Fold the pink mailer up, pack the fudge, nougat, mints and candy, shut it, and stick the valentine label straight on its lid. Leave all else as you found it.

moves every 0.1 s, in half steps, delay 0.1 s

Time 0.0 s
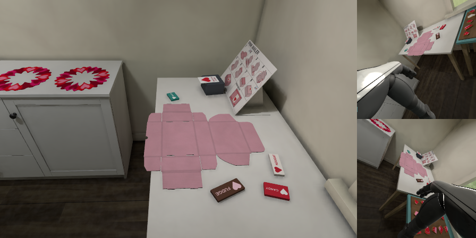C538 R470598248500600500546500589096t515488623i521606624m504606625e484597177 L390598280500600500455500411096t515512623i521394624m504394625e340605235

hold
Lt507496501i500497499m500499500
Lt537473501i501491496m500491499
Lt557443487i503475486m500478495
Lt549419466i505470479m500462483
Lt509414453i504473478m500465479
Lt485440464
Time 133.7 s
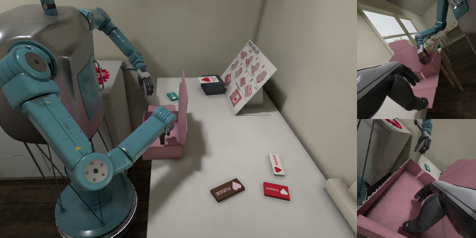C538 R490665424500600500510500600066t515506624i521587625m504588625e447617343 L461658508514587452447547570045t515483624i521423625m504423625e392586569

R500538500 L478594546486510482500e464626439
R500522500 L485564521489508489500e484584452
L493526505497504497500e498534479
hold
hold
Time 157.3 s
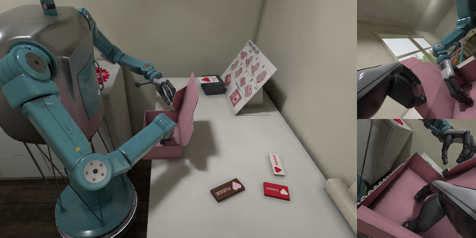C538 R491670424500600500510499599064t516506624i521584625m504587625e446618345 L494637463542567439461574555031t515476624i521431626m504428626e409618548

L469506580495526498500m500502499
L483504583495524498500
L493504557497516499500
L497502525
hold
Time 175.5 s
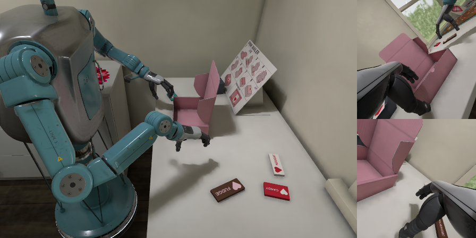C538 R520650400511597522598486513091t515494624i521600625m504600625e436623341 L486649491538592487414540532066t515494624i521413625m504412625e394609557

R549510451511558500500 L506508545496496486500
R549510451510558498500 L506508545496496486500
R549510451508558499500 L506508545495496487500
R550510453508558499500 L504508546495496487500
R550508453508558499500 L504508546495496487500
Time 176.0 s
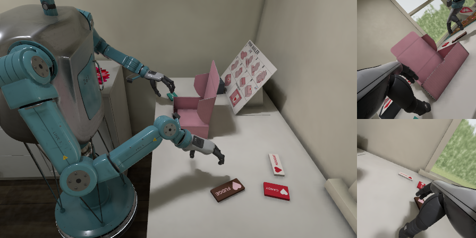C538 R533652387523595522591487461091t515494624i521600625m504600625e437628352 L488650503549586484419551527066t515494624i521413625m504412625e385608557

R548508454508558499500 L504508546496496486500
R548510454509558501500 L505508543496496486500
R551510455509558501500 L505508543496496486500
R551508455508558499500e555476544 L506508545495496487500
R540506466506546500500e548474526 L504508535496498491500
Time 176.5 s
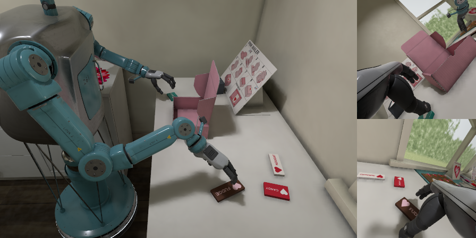C538 R546655374533593515559492420091t515494624i521600625m504600625e448625365 L489652515559579482425562523066t515494624i521413625m504412625e377611552

R521502483504524498500e528482510 L501504519
hold
L500500500
hold
hold
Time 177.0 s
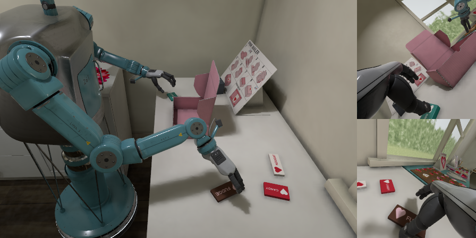C538 R550655371536592512546493411091t515494624i521600625m504600625e451623367 L490653518561577482426564522066t515494624i521413625m504412625e377612551

hold
R498538501t500506500i500495500m500494500
R498572501t500511500i500489500m500489500e496504500
R498580501t500511500i500489500m500488500e497502493
R499560498t500511500i500489500m500488500e501500493
R498536501t500511500i500489500m500488500
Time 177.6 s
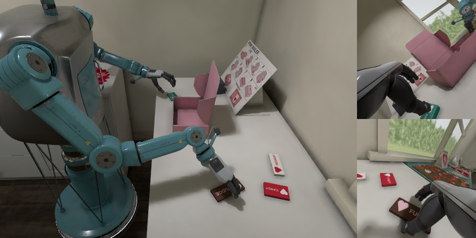C538 R550668371536592512546493412068t515505625i521588626m504588625e450624366 L490653518561577482426564522066t515494624i521413625m504412625e377612551

Rt500511500i500489500m500488500
Rt500511500i500488500m500495500
Rt499510500i500489500m500503500
Rt499499500i500499500m500499500
Rt499505499i500497499m500497500
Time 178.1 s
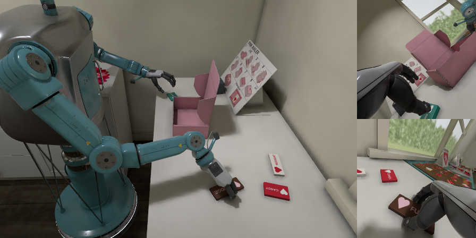C538 R550670371537592512546493412048t516514625i521575626m504580625e450624366 L490653518561577482426564522066t515494624i521413625m504412625e377612551

Rt499511498i500492498m500494499
Rt500516498i500489498m500494499
Rt500515498m500496499
Rt500517498i499488498m500495500
hold
Rt500517497
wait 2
R495460504501498502500
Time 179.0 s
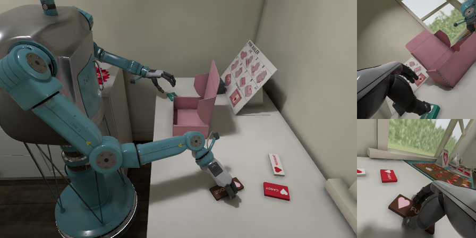C538 R550670371537592512546493412044t516516624i521574625m504576625e450624366 L490653518561577482426564522066t515494624i521413625m504412625e377612551

R486418514501494502500
R466412543500482500500t501516497i500490498m500490497
R443444571501472502500
R429468590501466502500e457524490
R427480596500462500500e457522490
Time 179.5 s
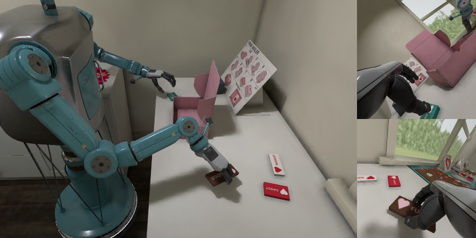C538 R543656379535592516556493417042t516517624i521571625m504577626e446626364 L490653518561577482426564522066t515494624i521413625m504412625e377612552

R425484596500462500500e460520493
R424484597500462500500e465516499
R424484597501462502500e468514502
R425486596501462502500e474512506
R425486596500462500500e480510508
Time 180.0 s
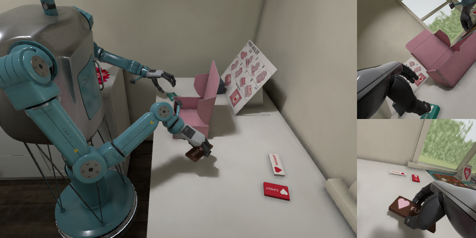C538 R522651407527592527581493442042t516517624i521571625m504576626e435632363 L490653518561577482426564522066t515494624i521413625m504412625e377612551

R426486598500462500500
R431484600501460502500
R442486605501460502500
R468488611500460500500e537488526
R497492616500458500500e562476528
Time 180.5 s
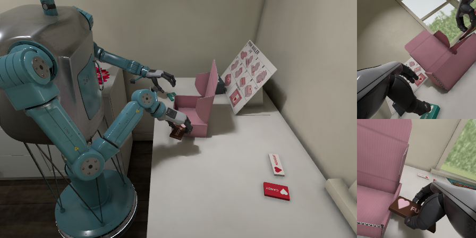C538 R505648433516593534596493473042t516517624i521571625m504576626e435633369 L490653518561577482426564522066t515494624i521413625m504412625e377612551

R526496615501460502500e571470544
R544498611503462501500
R550502603502466499500
R546510589502470499500
R538536560502480499500
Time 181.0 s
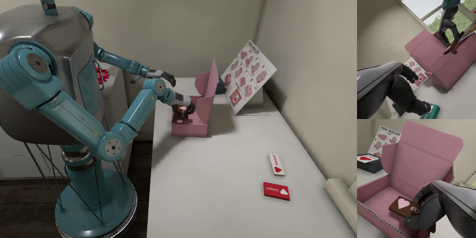C538 R512648462503593537600494507042t516517624i521571625m504576626e450625383 L490653518561577482426564522066t515494624i521413625m504412625e377612551

R529562529502490499500
R521580509
R518584501
R511572500500500500500
R506552498
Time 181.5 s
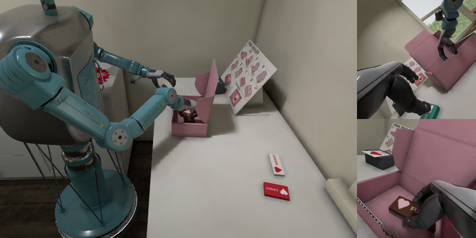C538 R518665468501593538599494514042t516517624i521571625m504576626e450624387 L490653518561577482426564522066t515494624i521413625m504412625e377612551

R503528497
hold
hold
hold
R500500500500500500500
hold
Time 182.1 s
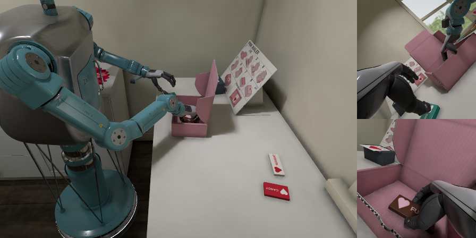C538 R518668468501592538599492515042t516516624i521571625m504576626e449625388 L490653518561577482426564522066t515494624i521413625m504412625e377612551

hold
hold
R502502499t501515498i499492499m501492498 Lt500501500i500498500m500499500
Rt500507499i500497499m500497499 Lt500507500i500493500m500494500
Rt500499500i500501500m500501500 Lt500512500i500488500m500488500
Li500490500
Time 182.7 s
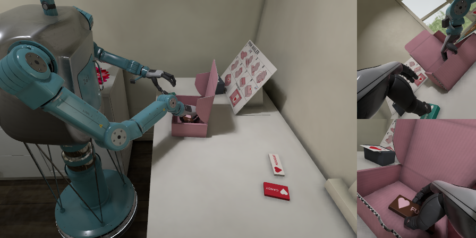C538 R519668468501592539599492515043t516515624i521571625m504577626e449625388 L490653518561577482426564522080t515500625i521406626m504406625e377612551

Rt500499500i500502500m500502500 Lt500506500
Rt500498500i500504500m500502500
Rt500496500i500506500m500504500
Rt500492500i500517500m500508500
Rt500490500i500522500m500511500
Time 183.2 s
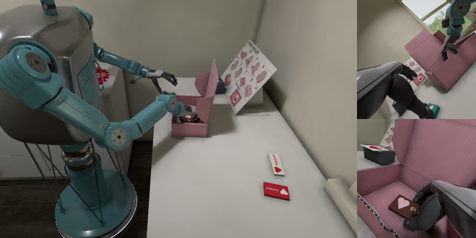C538 R519669468501592538599493514055t516510624i521579625m504582626e449625388 L490653518561577482426564522091t515506625i521400625m504400625e377612551

Rt499494500i500513500
Ri500503500
hold
Ri500498500
hold
R500498500 L500500500500498500500
R494468500499500503500 L503500503499492507500
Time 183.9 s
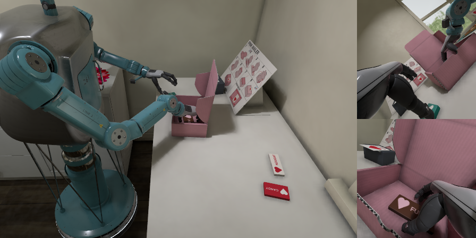C538 R519668468501592538599493515071t515504624i521590625m503590626e449625388 L490653518562577482426564521091t515506625i521400625m504400625e377612551

R486424497 L509500507499482518500
R478396488498500496500 L512500508499476524500
R470390476497500493500 L513502510499474529500
R455406454496498484500e493508447 L511502511499472529500
R440430430494496474500e477516419 L511502511499472529500
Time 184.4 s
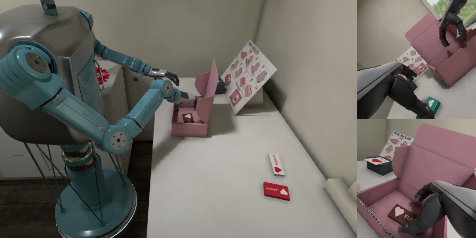C538 R512645463506593537598487515071t515504624i521590625m503590626e449625381 L492654521547588492412547504091t515506625i521400625m504400625e383609555

R432450409491494467500 L510502509498474527500
R433458402490494465500 L513502510498474527500
R452480396489494463500 L514502512498474527500
R480508391487492460500 L514502512499474529500
R509538392487492460500e439480376 L513504510499474529500
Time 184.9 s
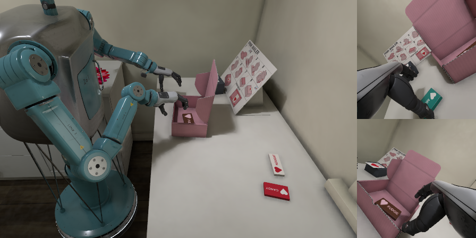C538 R500637438534589530588458522071t515504624i521590625m503590626e436628353 L495655524525597499405525481091t515506625i521400625m504400625e394612555

R532558400491494463500e442476398 L514504512499474529500
R544568408492494464500e443480426 L514504512499472529500
R547570411492494464500e442490455 L512504512498472527500
R531554435494496474500 L508502508498482520500
R512528471 L504500505499492509500
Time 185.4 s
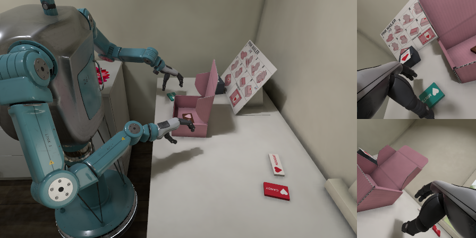C538 R510652415558577526571436531071t515504624i521590625m503590626e422624336 L497656527502600500408502460091t515506625i521400625m504400625e408616550

R502504495499500498500
L500500500
hold
hold
R501500502
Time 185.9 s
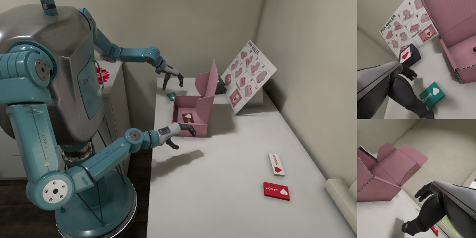C538 R511653414559577526570436531071t515504624i521590625m503590626e422624336 L497656527502600501409502459091t515506625i521400625m504400625e408617550

R499500503
hold
hold
hold
L500538500t500497500i500504500m500504500
L499572498t500491500i500509500m500510500
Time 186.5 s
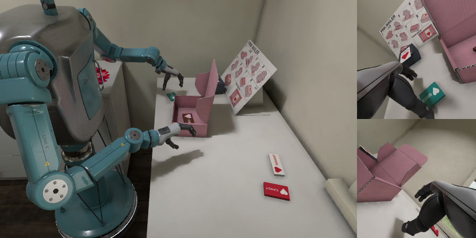C538 R511653414559577526570436531071t515504624i521590625m503590626e422625336 L497658527502600501409502459089t515506625i521402626m504401625e408617549

L497580497t500489500i500511500m500512500
L499560498t500490500i500511500m500512500
L500534500t500490500i500511500m500512500
L500512500t500490500i500511500m500512500
Lt500490500i500512500m500512500
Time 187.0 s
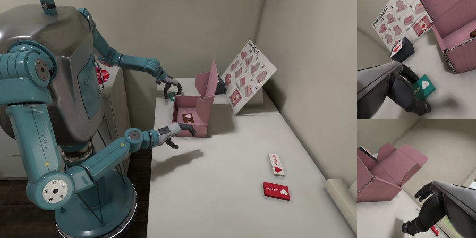C538 R511652414559577526570436531071t515504624i521590625m503590626e422625336 L496670527502600500409502459059t515494625i521420626m504421625e406621546

Lt501490500i500512500m500511500
L501506502t501489500i500506500m500505500
Lt501495500i500501500m500504500
Li500504499m500501500
Lt501488499i500508498m500503499
Lt501483498i500510497m500504498
Lt501482498i500508498
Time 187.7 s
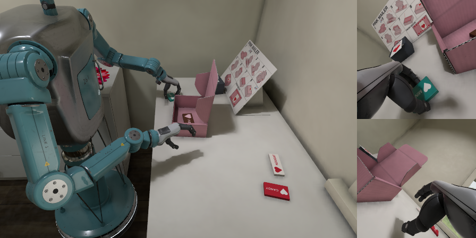C538 R511653414559577526570436531071t515504624i521590625m503590626e422625336 L496671527501600500409501459047t515492624i521431625m504430625e406621546

Lt501481498i500510498m500505499
hold
hold
hold
L497454497500502500500e506484519
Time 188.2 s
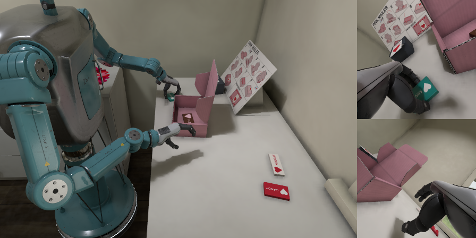C538 R511653414559577526570436531071t515504624i521590625m503590626e422625336 L496671527501600500409501459045t515491624i521431625m504431625e406621546

L491406489500504500500e509472531
R500498500 L473390466502512499500e502470532
L457410438502520499500
L473438409500528500500
L506462391500532500500
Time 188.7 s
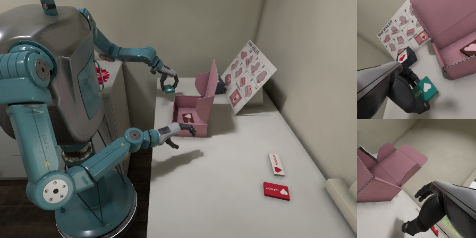C538 R511652414559577526570436531071t515504624i521590625m503590626e422625336 L491651518502600501405502469045t515491624i521431625m504431625e408616550

L539480386501532502500
L557490387501530502500
L565496391498528501500
L567498390497528499500
L566500392499528498500
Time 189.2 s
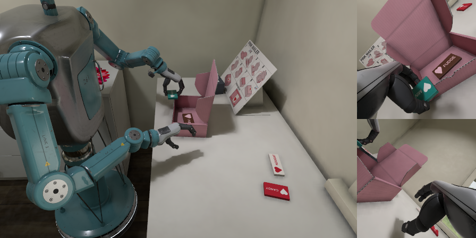C538 R511652414559577526570436531071t515504624i521590625m503590626e422625336 L502647489501600500400501495045t515491624i521431625m504431625e429623533

L563504398500526500500
L554522421500520500500t502481498m501506498
L541544448497514499500
L529570475e501506482
L520582492
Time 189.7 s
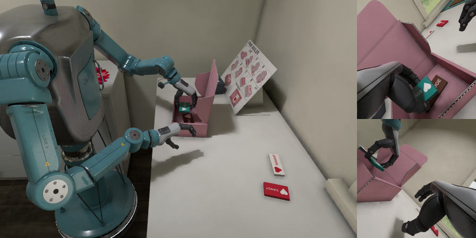C538 R511652414559577526570436531071t515504624i521590625m503590626e422625336 L516653468501600500401501514045t515491624i522431625m504431625e440623520

L512574502
L504556505
L500532504
L499512503500500500500
hold
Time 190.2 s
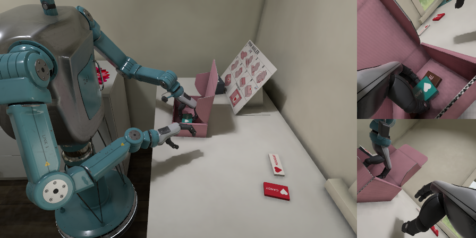C538 R511652414559577526570436531071t515504624i521590625m503590626e422625336 L518667468501600500401501514045t515491624i522431625m505431625e437624518

hold
Rt500495500i500505500m501505499 Lt501491500i499506499m500503499
Lt499500500i500501500m500501500
Lt500501500i500499500m500499500
Rm500501500 Lt500501500i500498500m500498500
Lt500501500i500497500m500497500
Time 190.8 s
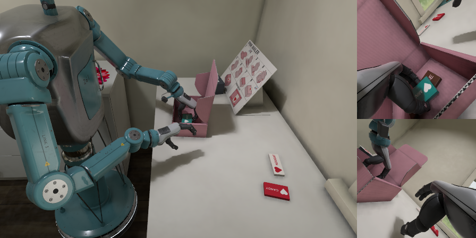C538 R511652414559577526570436531080t515499624i521595625m504595625e422625336 L518667468501600500401501514049t515493624i521430625m504430625e437624518

Lt500502500i500497500m500497500
Lt500506500i500486500m500488500
Lt500509500i500477499m500482500
Lt500505500i499477498m500484500
Lt501500500i500492500m500492500
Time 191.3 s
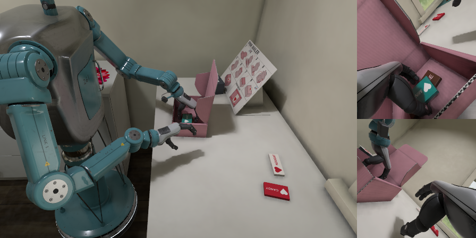C538 R511652414559577526570436531081t515499624i521595625m504595625e422625336 L518667468501600500401501514073t515500624i521411625m504414626e437624518

Lt500496500i500502501m500498500
Lt500496500i500505501
R503500475497504508500 L497478499t500497500
R508498432494510522500 L491438499
R512496400492516534500 L485406500i500501500
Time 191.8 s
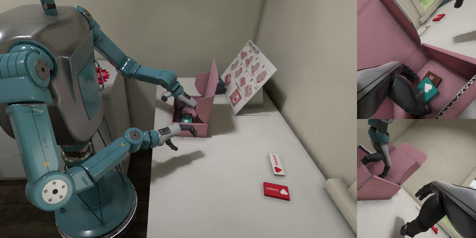C538 R511653411556579524573439530081t515499624i521595625m504595625e422624335 L518664468501600500401501514072t515497624i521410625m504410625e437624519

R512496389492518538500 L482396503500498500500
R511498387490518539500e531414433 L480396508501494502500
R513498386490518539500e526414443 L478396514501488502500
R515498385490520539500e520420455 L476398516501484502500
R513498386490520539500 L475398517501482502500
